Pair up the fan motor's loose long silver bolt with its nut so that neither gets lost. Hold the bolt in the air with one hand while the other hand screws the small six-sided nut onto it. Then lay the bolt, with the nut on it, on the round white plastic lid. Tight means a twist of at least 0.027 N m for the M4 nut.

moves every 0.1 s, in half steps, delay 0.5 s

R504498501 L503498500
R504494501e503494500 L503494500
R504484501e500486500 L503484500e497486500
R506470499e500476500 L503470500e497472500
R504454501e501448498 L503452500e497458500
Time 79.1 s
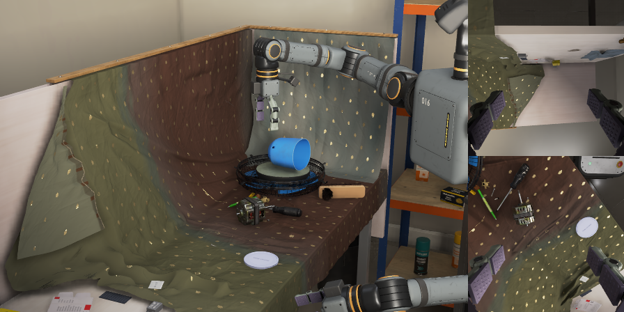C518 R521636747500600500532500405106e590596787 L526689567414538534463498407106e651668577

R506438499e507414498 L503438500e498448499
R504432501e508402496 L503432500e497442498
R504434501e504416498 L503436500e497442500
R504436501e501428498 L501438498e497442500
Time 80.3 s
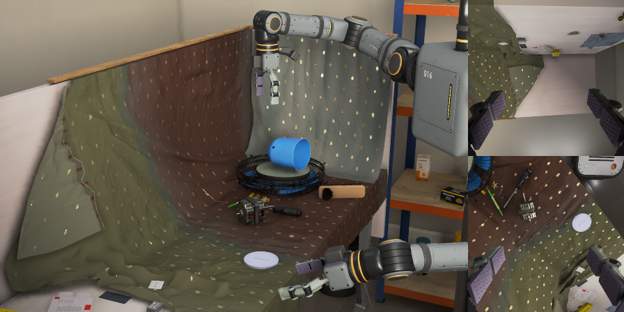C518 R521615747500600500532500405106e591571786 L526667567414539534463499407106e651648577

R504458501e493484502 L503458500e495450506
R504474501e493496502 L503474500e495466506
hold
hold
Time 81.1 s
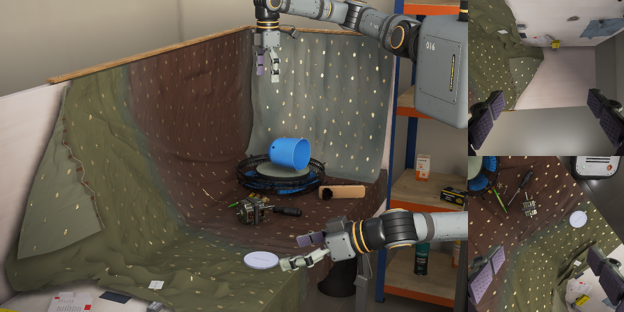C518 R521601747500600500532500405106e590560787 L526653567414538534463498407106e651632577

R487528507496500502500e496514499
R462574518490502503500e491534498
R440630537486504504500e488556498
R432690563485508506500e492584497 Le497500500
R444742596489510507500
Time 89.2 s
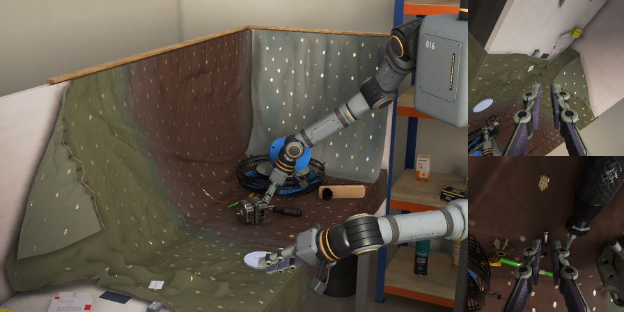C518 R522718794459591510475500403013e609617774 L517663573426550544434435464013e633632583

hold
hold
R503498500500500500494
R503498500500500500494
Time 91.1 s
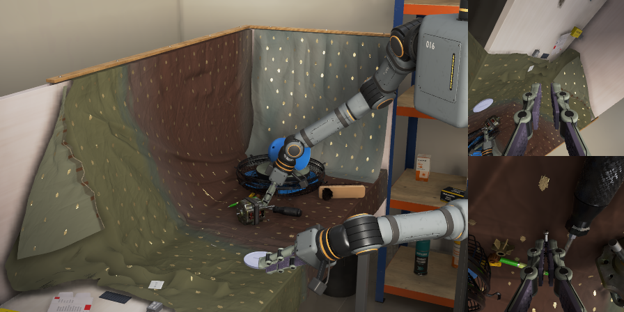C518 R522718794459591510475500403003e609617774 L517663573426550544434435464013e633632583

R497438459482536493500 L487506523468534515500
R495460455481542492500 L487506523468536515500
R493468454479544491500 L487504526469536516500
R492470445479544491500 L489504527469536516500
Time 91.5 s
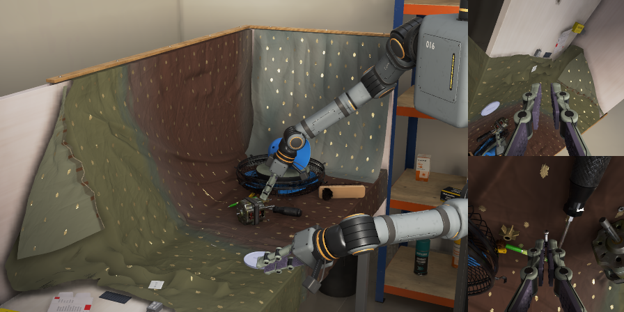C518 R522706793459591511472499404003e610605783 L515664575428552546434428478013e630631583

R491470431477544490500 L490502528471536518500
R487470413476542488500 L492502529472536516500
R484470398474540487500 L490500528472538516500
R481470385476538486500 L492500529472538516500
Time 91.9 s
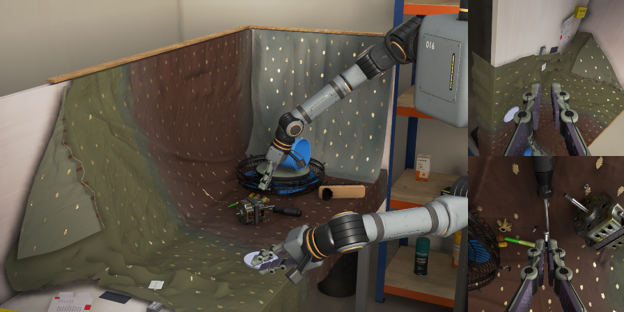C518 R521698787465593510451491413003e606595786 L513665579433555550439421504013e624630585

R481470380474538484500 L491498531473538517500
R478470370475536483500 L493498531475538518500
R478472364475532483500 L493496531475538518500
R477472359478526483500 L495496532475540518500
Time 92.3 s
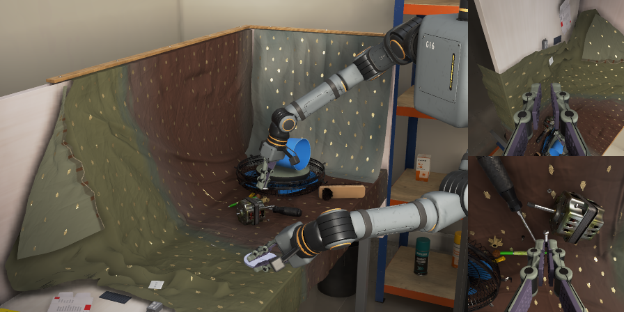C518 R518693774473596505431484429003e604599785 L511666584439557554450419529013e619628587

R477474359481524482500 L495496532477540520500
R475474358481522482500 L497496533478540518500
R478474357481520482500 L497494533479540519500
R478474357481518482500 L497492533479540519500
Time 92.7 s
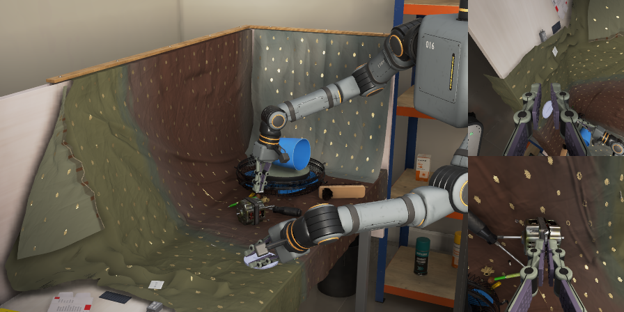C518 R515689754482598496417483448003e601612776 L509666589445560558467420551013e615626589

R481474357484516482500 L498492534479542519500
R484474357487512482500 L501490534481542521500
R487474356487510482500 L501490534481542521500
R489476356489508481500 L501490534484542520500
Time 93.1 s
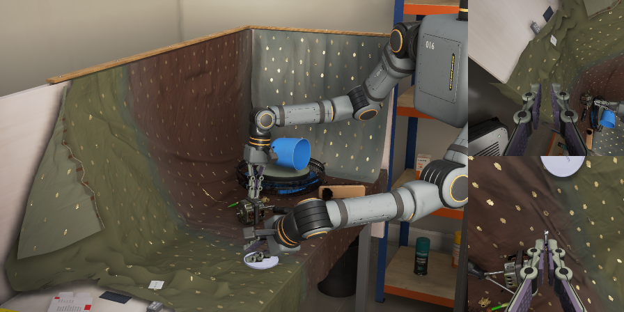C518 R510685731491599486409487461003e594626759 L508666595452562562489426566013e610624591

R489476356489508481500 L501490534484542520500
R491474357491508483500 L503488535484542520500
R493474359491506483500 L505488535484542520500
R500474359494504482500 L505486535485542522500
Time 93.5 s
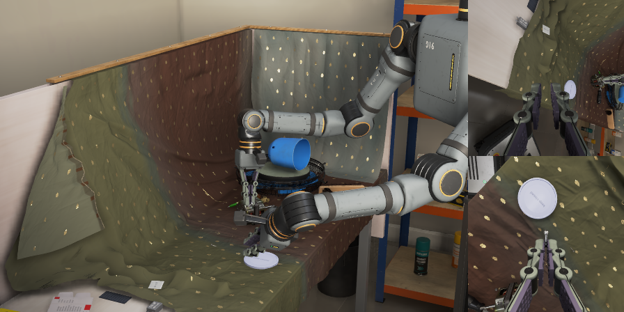C518 R507682708500598478405494469003e586632739 L507665600460564565514434574013e606621593

R505474358497502482500 L505486535487544520500
R511472358501500483500 L505484535488544521500
R514472360501498486500 L508486535488544521500
R515474372501498486500 L509484533488544521500
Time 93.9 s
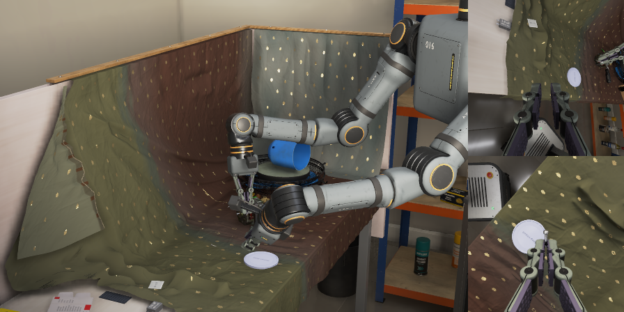C518 R505678684510596473404503474003e578631720 L507663606468567568538444573013e602618595

R515476384500498487500 L511484534488544521500
R512478408500500490500 L511482534491544521500
R511482429501500493500 L513484536491544521500
R508488458 L511484534491544521500
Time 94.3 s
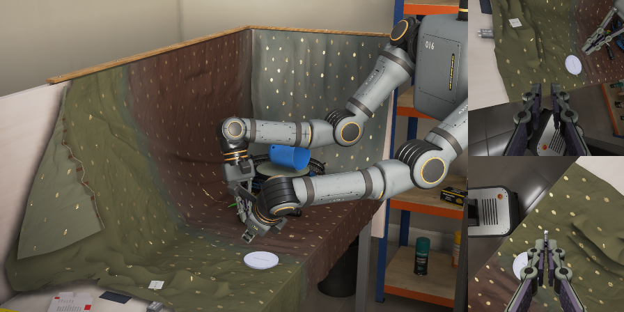C518 R505674661520594472404512474003e572624703 L507662611477568569562455564013e598615597

R505494481500500497500 L513486536492544519500
L511502547495538516500
L508520557496530515500
L507536559498518509500
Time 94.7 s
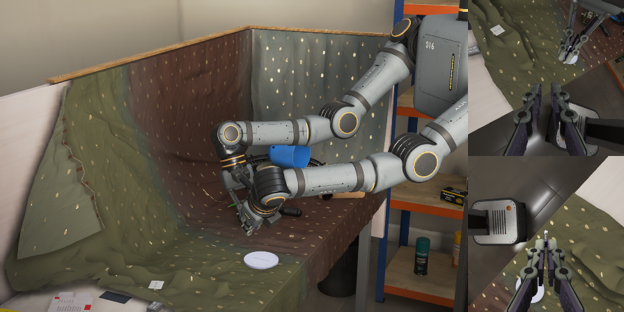C518 R507671644526593473406519473003e568616692 L508659617487570570581467549013e594611600

L504538552
L505526532
hold
L505502504499500502500
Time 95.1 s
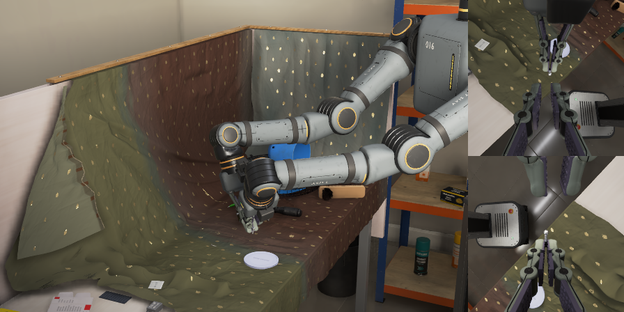C518 R507671641527592473406520473003e567613690 L509660623495572569593477530013e591608603

hold
hold
hold
hold
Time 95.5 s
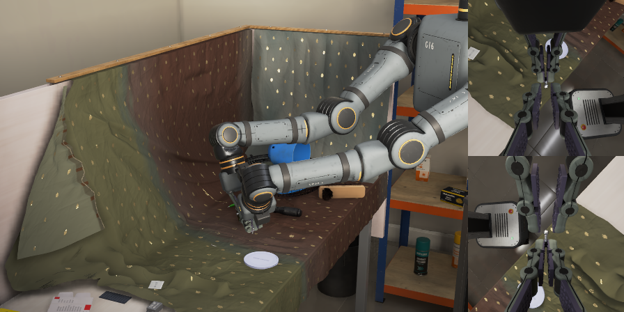C518 R507671641528592473406520473003e566613690 L509665630496572569594479527013e590607606

hold
R503498502 L509496502
L510494503
hold
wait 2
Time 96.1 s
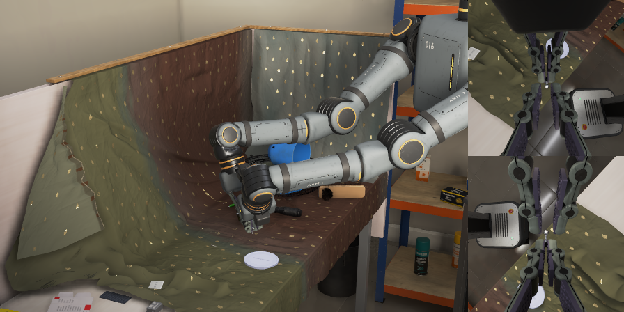C518 R507671641528592473406520473003e566613690 L509665630496572569594480526013e590607606

hold
L503504505
L503508510
L502512514
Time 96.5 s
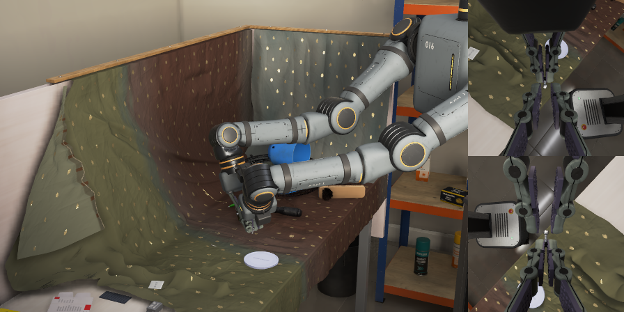C518 R507671642528592473406520473003e566613690 L510665630496572569594480527013e591609606

L503510512
L503506510
L505502507
L506500505
hold
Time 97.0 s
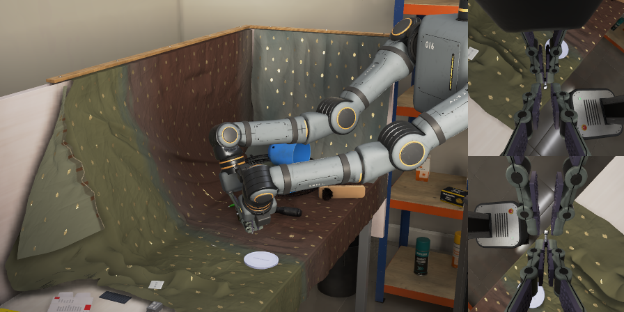C518 R507671642527592473406520473003e566613690 L509666631496572569594479526013e590607606

hold
hold
L506496499
L506494499500500500487
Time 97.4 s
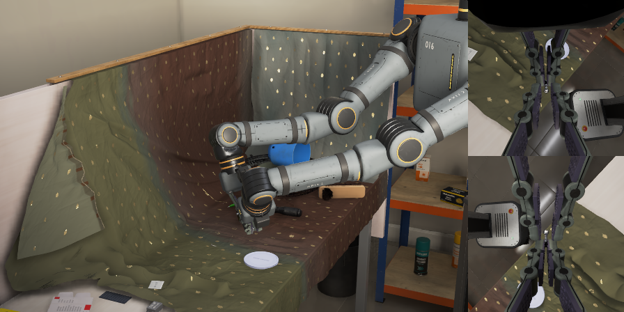C518 R507671642528592473406520473003e566613690 L509668633496572569594480526013e590606607

hold
hold
hold
hold
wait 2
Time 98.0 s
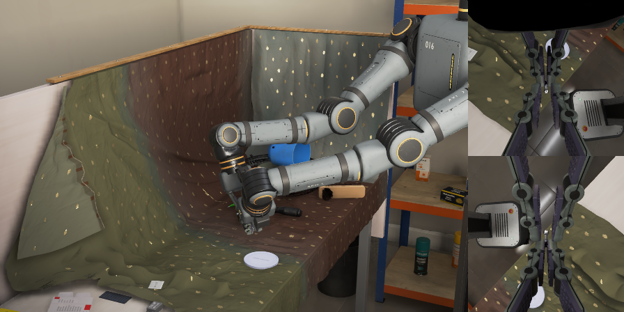C518 R507671642528592473406520473003e566613690 L509668633496572569594480526013e590606607

hold
R506498502500500500510
R506498502500500500507
hold
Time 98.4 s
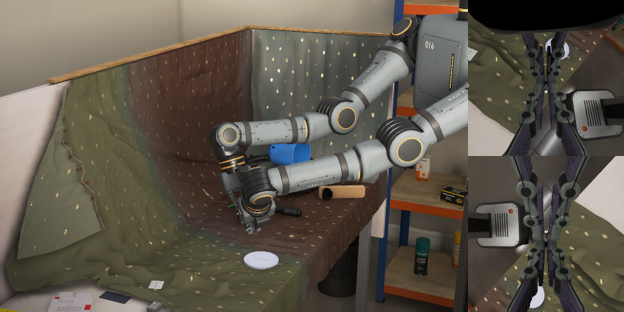C518 R507671642527592473406520473003e566613690 L509668633496572569594479526006e590606607

L507496501
R499484507
R491462518
R485454544500502503500
R482466580499504507500
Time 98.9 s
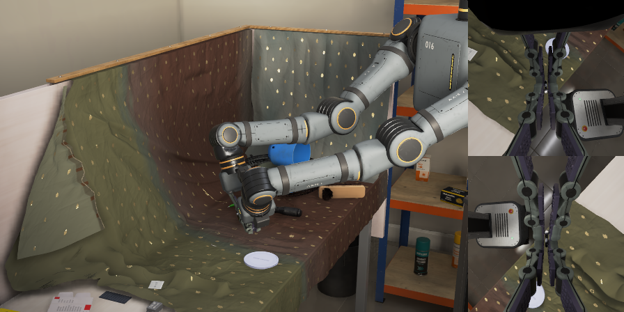C518 R507671642528592473406520473015e567614690 L509668633496572569594479526006e590606607

R484494613500508510500
R485514631500508510500
R490526638501508511500
R494530639501506511500
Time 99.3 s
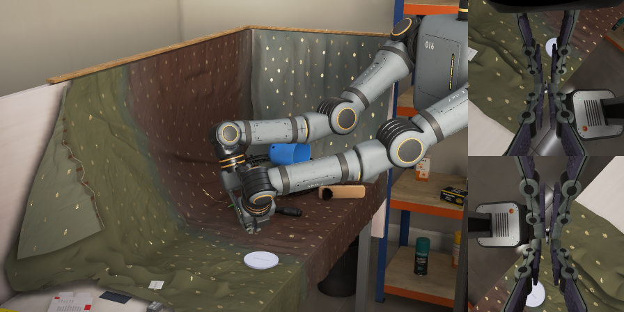C518 R506668643527592473406520473013e566614692 L509668632496572569594480526006e590606607

R500530638504506511500 L509498505504500498500
R506530637506504512500 L517496511512498497500
R511530637508502512500 L526496518524496496500
R515530635510500513500 L534494525532494495500
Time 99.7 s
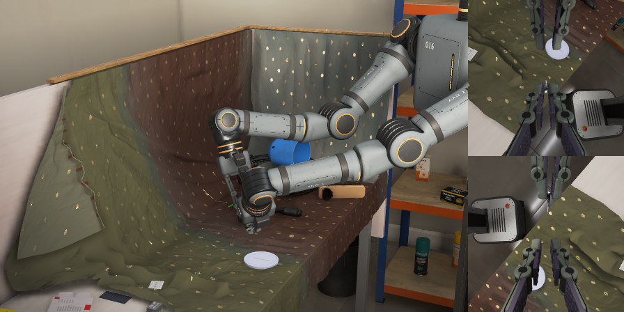C518 R503667660521593472404515477013e569622704 L509668632496572569594479526006e590606607

R518528635510498513500 L539492528539494493500
R521528634512496514500 L540490527543492491500
R524530634512494514500 L538486523545492492500
R526530634514492514500 L538484520545490492500
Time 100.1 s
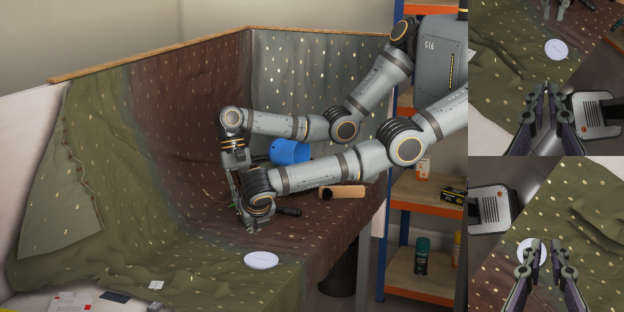C518 R503672683514595473402509481013e575628720 L510668634497570572594478526006e590607606

R529530633514490514500 L534480515545490492500
R534530634516488515500 L534480509546490493500
R536532631516484515500 L533478503545490495500
R539534631517480514500 L531476499545488495500
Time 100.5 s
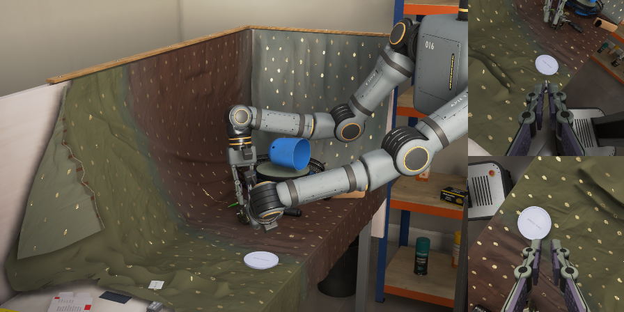C518 R505677705507597478402502480013e582630738 L515667638496553585592468524006e594613605

R541536628520476513500 L531474494544488496500
R544538627520472513500 L530474488544488496500
R548540620520466513500 L527472483544486496500
R549540608520462511500 L527472478544486496500
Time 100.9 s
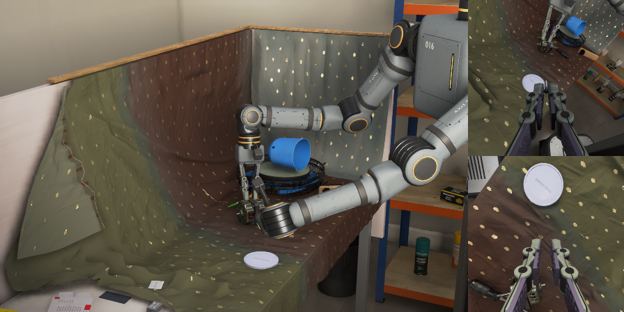C518 R510682727500599486403496474013e591626756 L520664641493531595589459520006e598617604

R550542594519458508500 L526474474541486497500
R549546580517456504500 L524476473537486499500
R543554562511460499500 L520480475531488499500
R533568545503468490500 L517484478526490500500
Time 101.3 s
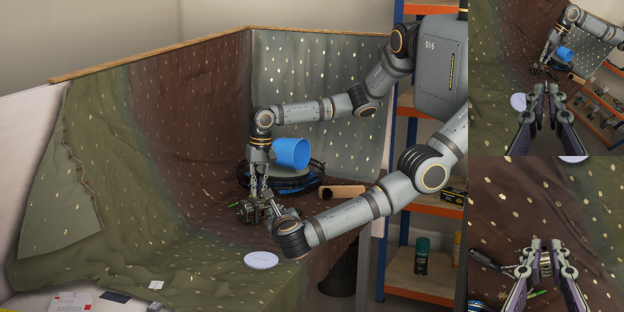C518 R516689748493600496408492461013e600617771 L524661640487507599587452515006e603622602

R523574526497480482500 L512488484523498480500
R514568511492490481500 L507494491525510440500
R508548499492496484500 L504496495523518426500
L504498498518514443500
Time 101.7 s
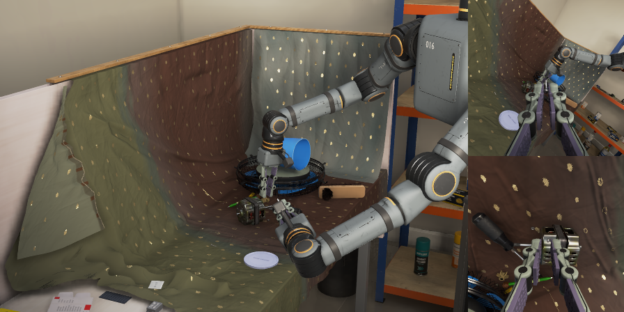C518 R524697764489599504421494439013e605611778 L527657636479485597585448511006e608626602

hold
R504500498 L506496499
hold
hold
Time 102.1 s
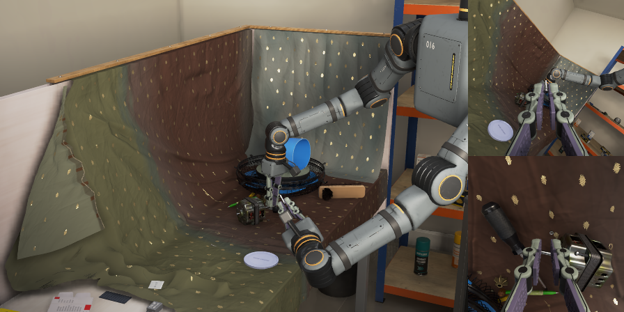C518 R527708769497600501428499431013e603619770 L529656634475476594574433503006e610627601

hold
R501500498
R501506498
R501510498
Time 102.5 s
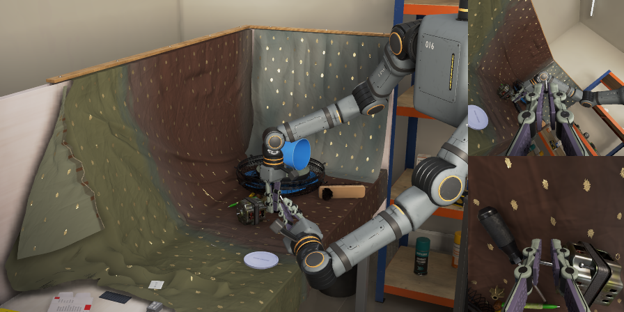C518 R528711768500600500428500430013e602620769 L529656633475475594561421495006e610627601

R501510498
R501510496
R501512496
R502512497
R501512498
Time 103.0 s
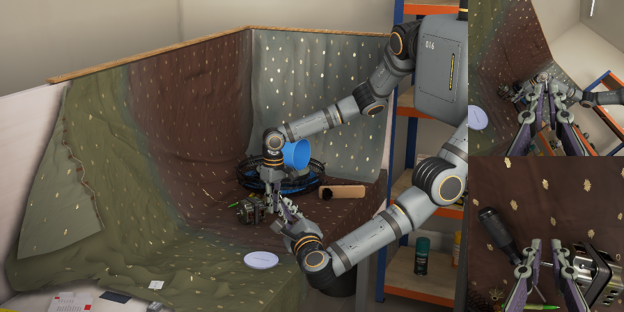C518 R527711768500600500428500430013e602621768 L529656633475475594561421496006e610627601

R501510498
R501510498
R501510498
R501508498
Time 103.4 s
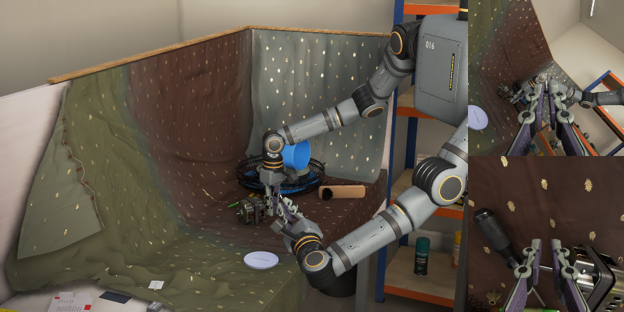C518 R527714768500600500428500430013e601623766 L529656633475475594561421496006e610627601

R503508500
R503506500
R502506497
R502504497
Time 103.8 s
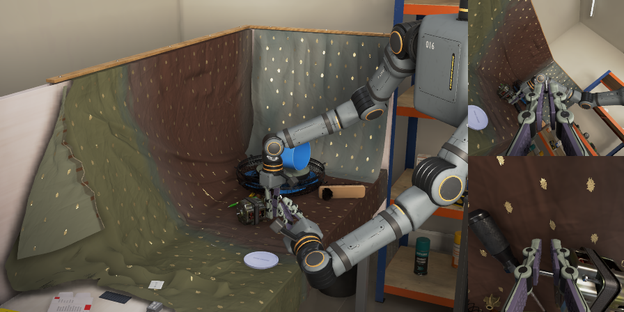C518 R527716768500600500428500430013e601624765 L529656633475475594561421496006e610627601

R503496500
R503496500
hold
hold
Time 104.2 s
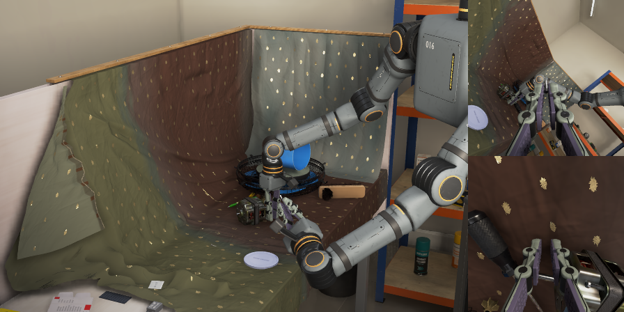C518 R527718768500600500428500430013e600624763 L529656633475475594561421496006e610627601

hold
hold
R504498498
R504500498
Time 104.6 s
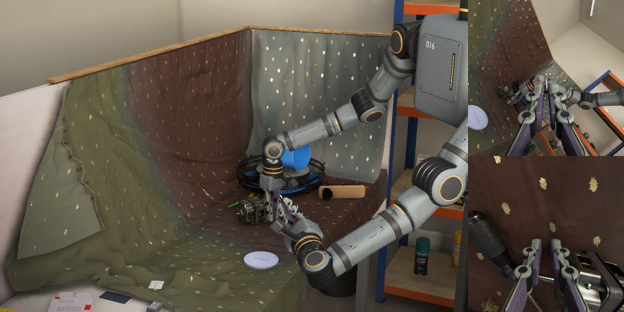C518 R527718768500600500428500430013e600624764 L529656633475475594561421496006e610627601

R508500499
R516500500
R521500499
R526500500
R524500502
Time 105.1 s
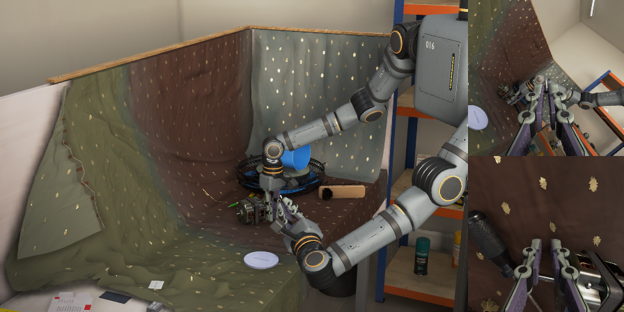C518 R527718768500600500428500430013e600624764 L529656633475475594561421496006e610627601

R522500502
hold
hold
R506490499
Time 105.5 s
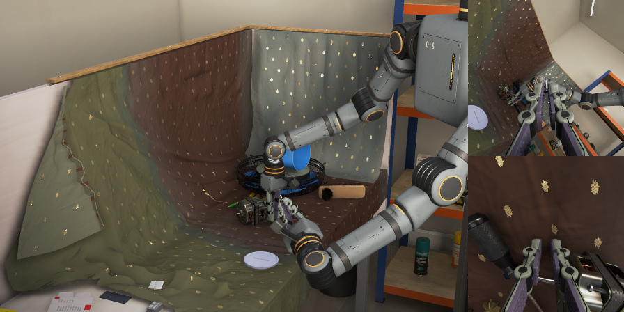C518 R529718768499600500428499430013e602624765 L529656633475475594561421495006e610627601

R503482500501500498500
R488480498
R475484496
R475492496
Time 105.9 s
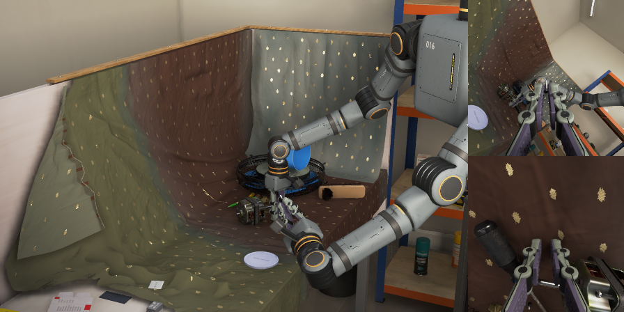C518 R531718768499600500428499430013e604623767 L529656633475475594561421496006e610627601

R487496494
hold
R501496498
hold
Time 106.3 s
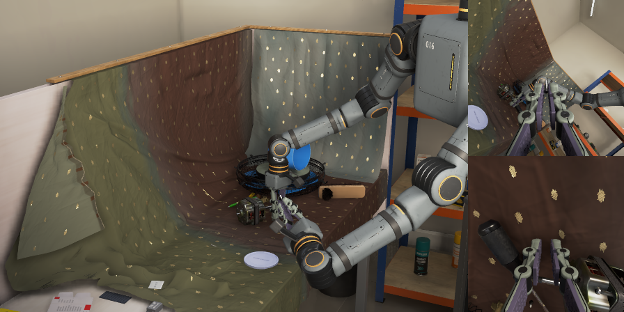C518 R531716768500600500428500430013e603623767 L529655634475475594561421496006e610627601

hold
hold
hold
R500498497
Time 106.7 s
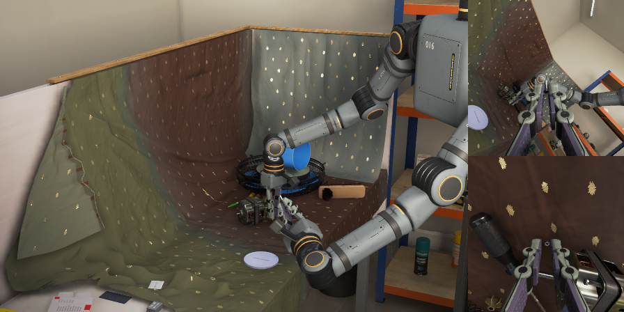C518 R528716767500600500428500430013e602623766 L529656633475475594561421495006e610627601

hold
hold
hold
hold
R503500500500496500500
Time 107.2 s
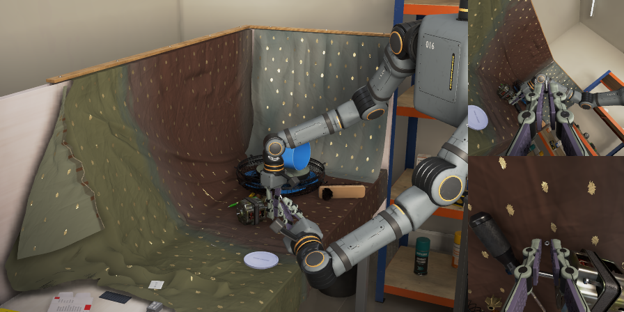C518 R528715768500600500428500430013e602623765 L529656633475475594561421496006e610627601

R503504500500492500500
R503506500500488500500
R500508500500488500500
R501506498
R501506498
R503506500
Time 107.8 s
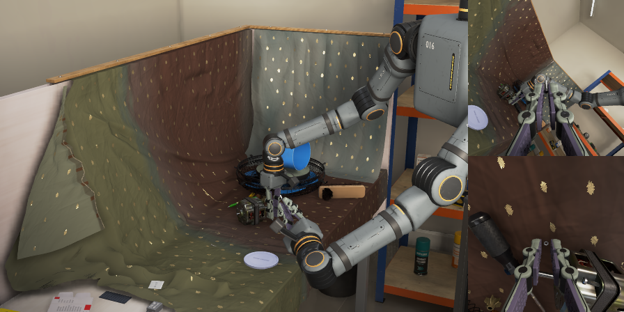C518 R528716767500600500429500430013e601624765 L529656633475475594561421496006e610627601

R503506500
R503506500
R501506498
R503498500
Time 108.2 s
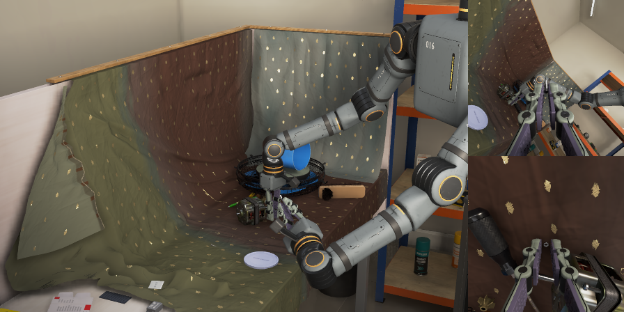C518 R528717767500600500433500426013e601624764 L529656633475475594561421496006e610627601

hold
hold
hold
hold
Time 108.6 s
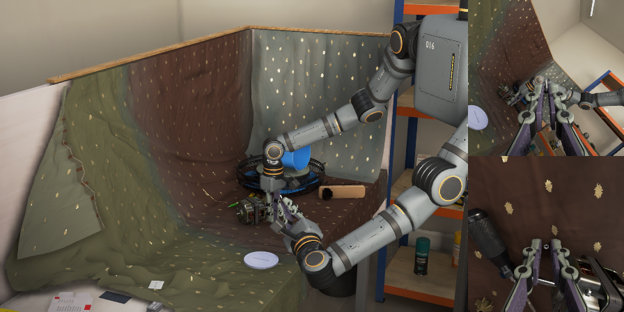C518 R528719768500600500433500426013e600625763 L529656633475475594561421496006e610627601

hold
R501500498
R501502498500500500487
hold
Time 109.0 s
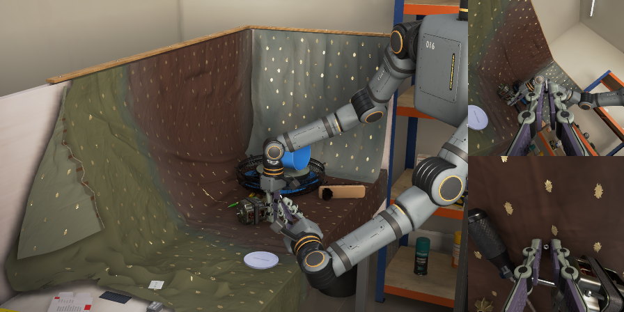C518 R528718768500600500433500426013e600625763 L529656633475475594561421496006e610627601

hold
hold
hold
hold
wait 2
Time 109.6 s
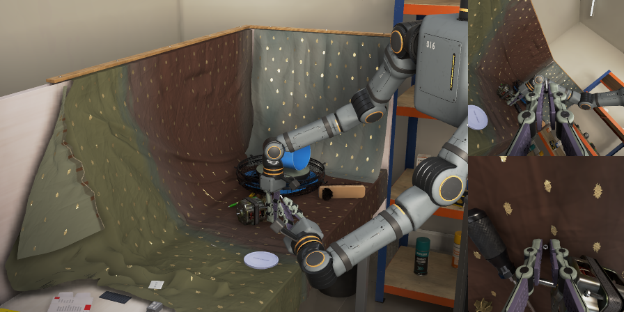C518 R527719767500600500433500426007e600625763 L529656633475475594561421496006e610627601

R503474502503500505500 L501498498501502496500
R503444500504500511500 L501500498504504485500
R500408484502504514500 L501498498512514453500
R500392459493508512500 L504498498521522419500
R500396426481514505500 L504496498528528392500
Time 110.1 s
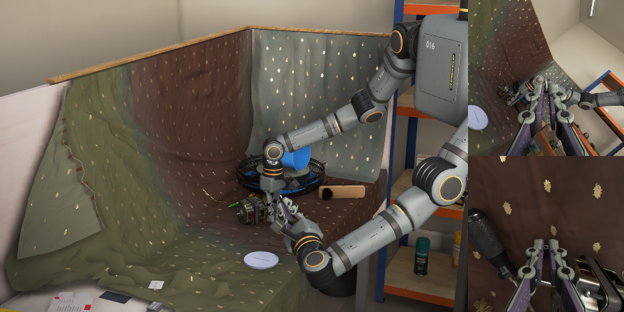C518 R527719767500600500433500426006e600625763 L529656633475475594561421496006e610627601

R500412400471518498500 L504498498532530380500
R497428385463520491500 L501498498533532375500
R495436378459520488500 L503498500536532375500
R493438374456518488500 L503496500536532375500
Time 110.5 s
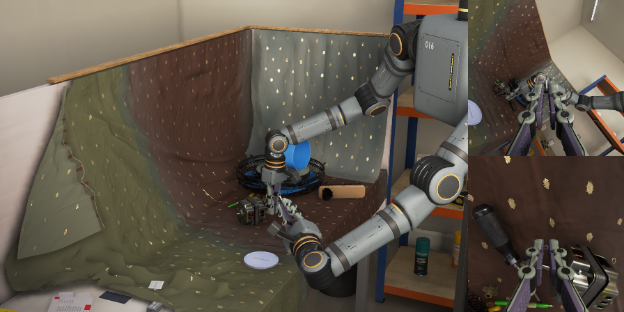C518 R527708766493600501432497427006e605618772 L529656633475476594543410488006e608626601

R493438371454518487500 L504496501533532375500
R492436369454516487500 L506498499533534375500
R492436366454514487500 L506498499533534375500
R490436364454512487500 L504498498536532375500
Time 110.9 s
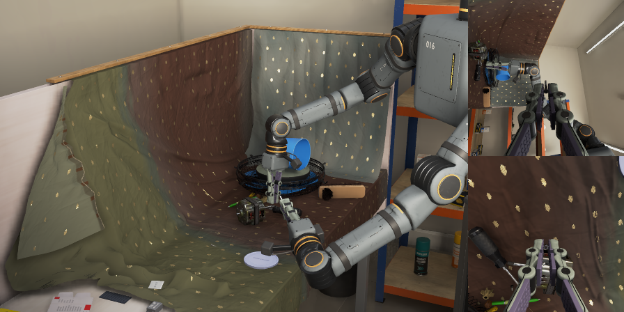C518 R526695749495599485424486436006e604613776 L529656633475476594473409469006e609626601

R489438366456510485500 L501498498533532375500
R489436369454508484500 L503496500533532375500
R491436370454506484500 L503496500533532375500
R493436371454502484500 L504496498534532374500
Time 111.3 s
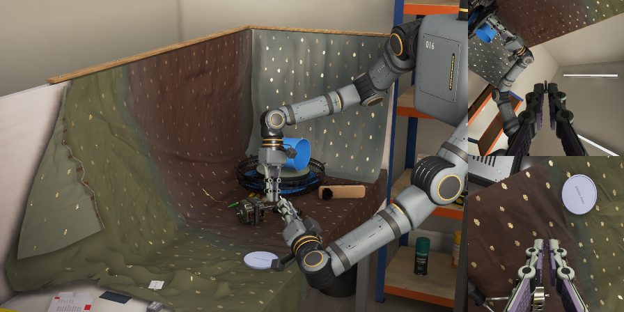C518 R525685728500592461418478448006e602616773 L529656633475476594417456467006e609626601

R494434373453500485500 L506498499534532374500
R496434374453498485500 L504498498534532374500
R498434378456498485500 L504498498532532383500
R500434382456494485500 L504496498525522415500
